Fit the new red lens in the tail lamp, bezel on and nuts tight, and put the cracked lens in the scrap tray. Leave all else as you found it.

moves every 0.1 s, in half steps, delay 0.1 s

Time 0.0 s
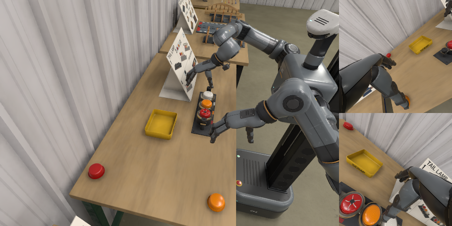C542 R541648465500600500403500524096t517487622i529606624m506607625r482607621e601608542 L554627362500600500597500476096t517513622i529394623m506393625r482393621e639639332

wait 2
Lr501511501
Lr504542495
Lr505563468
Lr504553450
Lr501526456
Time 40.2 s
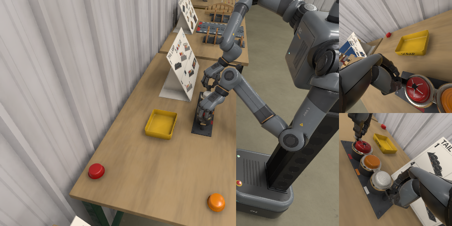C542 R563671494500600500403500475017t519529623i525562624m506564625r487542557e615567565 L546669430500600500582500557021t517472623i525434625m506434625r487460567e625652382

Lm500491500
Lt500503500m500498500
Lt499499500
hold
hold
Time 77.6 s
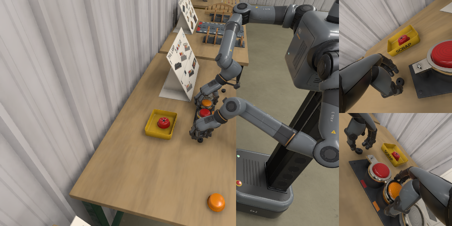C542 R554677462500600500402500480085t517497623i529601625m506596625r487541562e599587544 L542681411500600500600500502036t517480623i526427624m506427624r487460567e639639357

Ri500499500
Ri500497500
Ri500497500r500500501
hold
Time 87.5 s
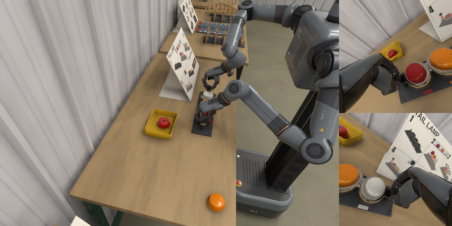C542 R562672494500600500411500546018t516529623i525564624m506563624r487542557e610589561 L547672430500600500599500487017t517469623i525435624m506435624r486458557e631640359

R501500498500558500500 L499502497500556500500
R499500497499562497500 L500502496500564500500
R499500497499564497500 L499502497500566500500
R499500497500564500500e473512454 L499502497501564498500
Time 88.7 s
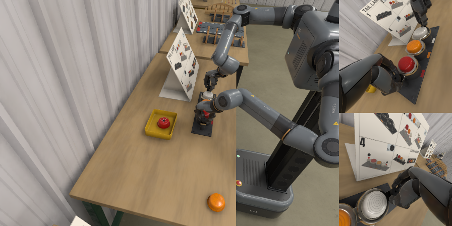C542 R562672494500600500450500587022t516528623i525567624m506566625r487542557e602587550 L547672429500600500575500434022t517472623i525433625m506434624r486458557e627628348

R502500501500418500500t501493500i501507500m500509499r500499505 L500498504499414502500t500508500i501493500m500493500r500501505
R502502501500436500500t501494500m500507500 L500500504499432502500i500495500r500502506
R500502500500462500500m500503500r500499506 L499500502499458502500r500501506
R500500500500484500500r500499505 L498500499497480501500r500501505
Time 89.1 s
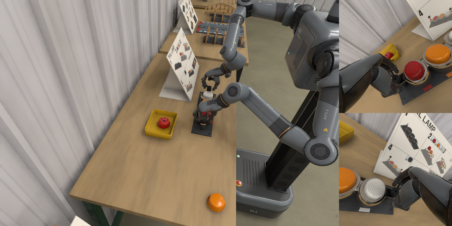C542 R563673494500600500412500547037t517521623i526574625m506575624r487541561e606580557 L547672430500600501599500485036t517479623i526426625m506427624r487459562e631640359

Lr500500504
Rr500500503 L500500500500498500500
hold
hold
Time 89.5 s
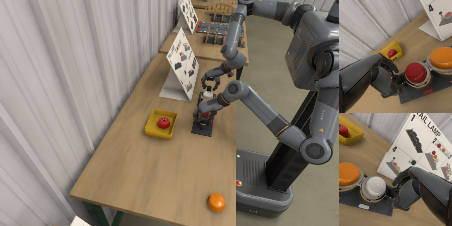C542 R563672494500600500410500543038t517520623i526574625m506574624r487540566e607580558 L547672430500600500600500490037t517480623i526426625m506426624r487460566e630641360

R477498502 L476500491
R453496500 L456500481
R453498500 L457502484
R462500506500500500500 L464500492
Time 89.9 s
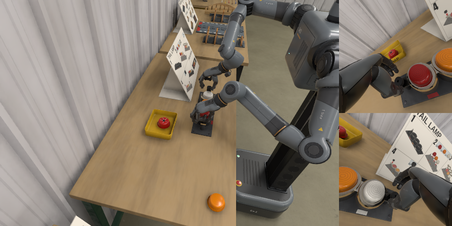C542 R558672494500600500410500543041t516516624i526574625m506574624r487540567e606580557 L543672428500600500600500490042t517485624i526426625m506426624r487460566e628640360

R472502518t500507500 L469500505t501490500
R480504528t499509500 L474500518t503489500
R494506535t498509499 L485498531t504489500
R509506537t496507499 L497498534t504493499
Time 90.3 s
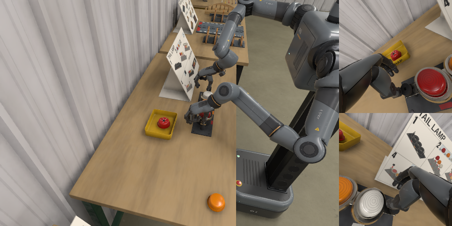C542 R551672496500600500410500543038t521519624i526574625m506574624r487540567e607579558 L536672428500600499600500490038t514481624i526426625m506426624r487460566e623641363

R523504531t494502499 L512496535t505497500
R530504516t494497500 L521494525
R531502499t496494501 L528496511t502504501
R527500486t498492501 L529500496t499505500
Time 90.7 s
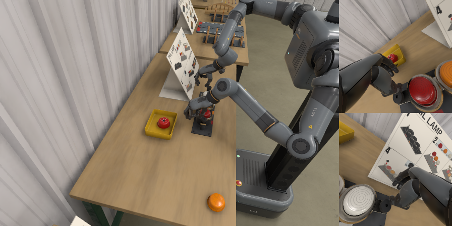C542 R555673502500600500410500544030t516528622i526574625m506574624r487540567e609578561 L537672434500600499599500490032t518475623i526426625m506426624r487460566e621642366

R521502475t500490501 L523502480
R511502468t502490501 L516504472t497505500
R500498467t504492501 L505504467t495506500
R487494467t506496501 L493504463t492506500
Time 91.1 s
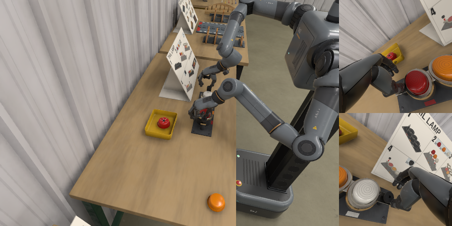C542 R559673498500600500410500543040t511518623i526574625m506574624r487540567e608579559 L543672432500600500599500490036t523479623i526426625m506426624r487460566e627641362

R474496476500500500500t507500501 L479506466t491501500
R468498489t507504501 L469504477500500500500t491495500
R469500510t505508500 L468502498t495492500
R479504525t503508500 L473500516t499493500
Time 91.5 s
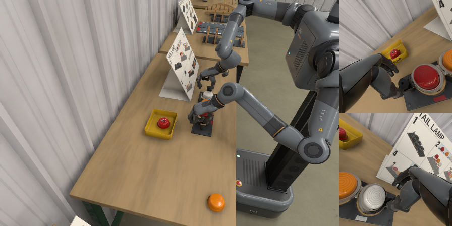C542 R554672493500600500409500542044t518514624i526574625m506574624r487540567e605580556 L539672426500600500600500491042t513484624i526426625m506426624r487460566e626641361

R494504532t500506499 L484498528t503497500
R507504532 L494498531t505498500e478502514
R518504526500502500500t495501500 L505496531t508500500
R527504522t494498500 L517496530t508503501
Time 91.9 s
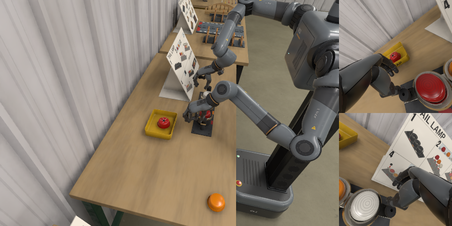C542 R552672499500600500410500543034t523524623i526574625m506574624r487540567e608579559 L535672430500600500600500490033t512476623i526426625m506426624r487460566e621641364

R532504511t493495501 L527498522500500500500t507505501
R535504497t494491501 L532498506t504507501
R529502481t496489501 L529500490t501506500
R518500467500498500500t498489501 L522502477t498502500
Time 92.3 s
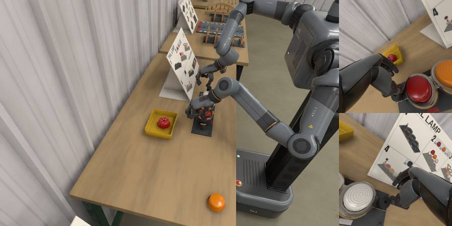C542 R557673502500600500410500544032t515525623i526574625m506574624r487540567e610579561 L540672434500600500599500490037t520480624i526426625m506426624r487460566e624642364

R505498462t501490501 L510504469t497501500
R492496465 L498506466t495501500
R480496473t507498500 L484504468t493499500
R471498482500500500500t507503500 L474504475t493495500
